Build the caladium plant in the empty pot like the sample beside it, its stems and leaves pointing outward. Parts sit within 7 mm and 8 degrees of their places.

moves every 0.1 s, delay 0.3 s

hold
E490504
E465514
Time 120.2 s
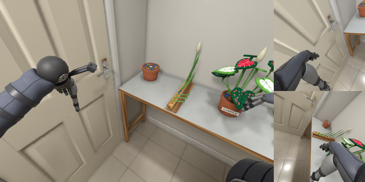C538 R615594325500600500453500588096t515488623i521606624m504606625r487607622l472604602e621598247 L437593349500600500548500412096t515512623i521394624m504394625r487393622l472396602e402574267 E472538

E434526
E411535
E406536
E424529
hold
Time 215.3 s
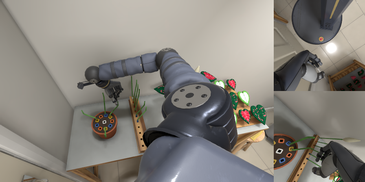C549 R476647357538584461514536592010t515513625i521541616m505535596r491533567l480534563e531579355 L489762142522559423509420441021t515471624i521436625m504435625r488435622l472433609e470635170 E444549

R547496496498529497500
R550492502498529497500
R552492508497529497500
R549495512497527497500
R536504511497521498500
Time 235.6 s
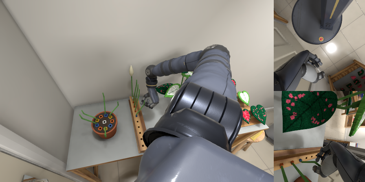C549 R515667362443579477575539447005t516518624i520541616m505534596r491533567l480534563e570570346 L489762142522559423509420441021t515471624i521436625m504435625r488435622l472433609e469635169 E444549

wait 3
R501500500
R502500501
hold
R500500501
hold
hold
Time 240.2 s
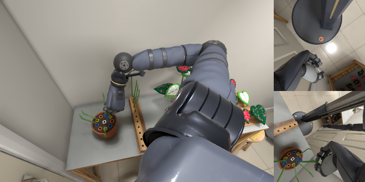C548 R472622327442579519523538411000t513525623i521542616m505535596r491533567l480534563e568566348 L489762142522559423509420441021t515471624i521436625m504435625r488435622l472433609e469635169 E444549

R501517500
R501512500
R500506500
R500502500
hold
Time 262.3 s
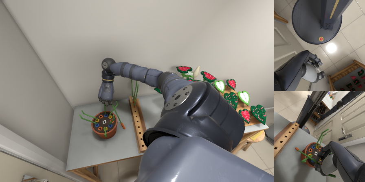C549 R462654358485599509499508400000t513525624i520542616m505535596r491533567l480534563e535599344 L489762142522559423509420441021t515471624i521436625m504435625r488435622l472433609e470635170 E444549

Ri499498499
Rt502493501i500499499m499499501
Rt503492501
Rt503492500m499500501
Rt502492500
Rt499495500
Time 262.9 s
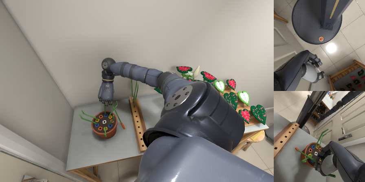C549 R462654358485599509499508400000t514525624i520542617m506534595r491533567l480534563e535599344 L489762142522559423509420441021t515471624i521436625m504435625r488435622l472433609e470635170 E444549

Rt499498500
hold
hold
hold
hold
R500501499
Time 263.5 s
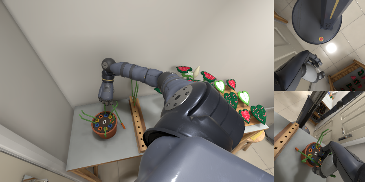C549 R462654358485599509499508400008t515515624i521541616m505534596r491533567l480534563e535599344 L489762142522559423509420441021t515471624i521436625m504435625r488435622l472433609e470635170 E444549

R500503499
R499503500
hold
hold
R500500500
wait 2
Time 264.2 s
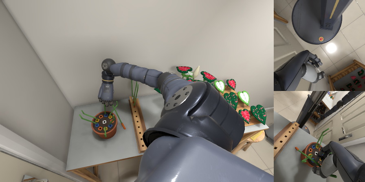C549 R462655358485599509499508400008t515515624i521541616m505534596r491533567l480534563e534600344 L489762142522559423509420441021t515471624i521436625m504435625r488435622l472433609e470635170 E444549

hold
Rt498503501
Rt496502501
Rt498509499
Rt499510498
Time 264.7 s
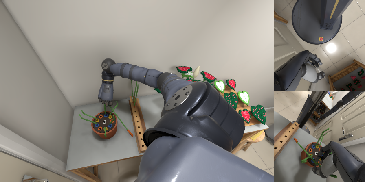C549 R462655358485599509499508400008t515515624i521541616m505534596r491533567l480534563e534600344 L489762142522559423509420441021t515471624i521436625m504435625r488435622l472433609e470635170 E444549

Rt501510498
Rt501507499
Rt501505500
Rt501504500
Rt501505500
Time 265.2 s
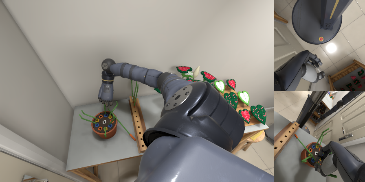C549 R462655358485599509499508400000t513526623i521541616m505534596r491533567l480534563e534600344 L489762142522559423509420441021t515471624i521436625m504435625r488435622l472433609e470635170 E444549

Rt501505499
Rt501505499
Rt501506499
Rt500505499
hold
Rt500505499
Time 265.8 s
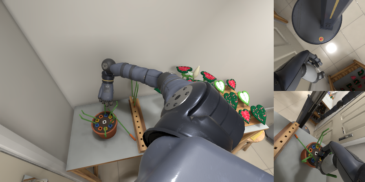C549 R462655358485599509499508400000t515533623i521542617m505534597r491533567l480534563e535600344 L489762142522559423509420441021t515471624i521436625m504435625r488435622l472433609e470635170 E444549

hold
hold
Rt500505499
Rt500506499
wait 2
Rt500495501i501504502m500502503
Rt500494501
Rm500502503
Rt500497501i501504502m500502503
Ri501504502m500502503
Rt500499500i500504502m500502503
Rt500499500i500504502m500503503
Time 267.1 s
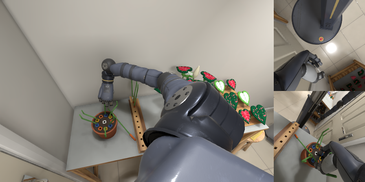C549 R462655358485599509499508400000t515528624i522546619m505537600r491533567l480534563e535600344 L489762142522559423509420441021t515471624i521436625m504435625r488435622l472433609e470635170 E444549

Ri500504502m500503503
Ri500504502m500503503
Ri500504502m500503503
Ri500504502m500503503
Ri500504501m500503503
